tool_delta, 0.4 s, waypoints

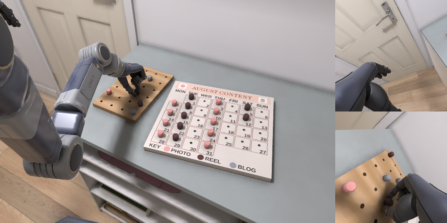R -134 558 677, 28 96 -9, 31 0 95, 8, tips 15 30 125, 16 61 126, 6 44 74, -10 40 66, -21 39 60. L -541 347 735, 0 100 0, -23 0 -97, 96, tips 15 12 123, 21 -106 124, 4 -106 125, -13 -107 122, -28 -104 102. Base. Camera 1353, -2 70 71, 100 3 0

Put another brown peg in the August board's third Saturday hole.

R499500498500500500492t502518494i503484494m500500495r500500495l501501496 L500500500
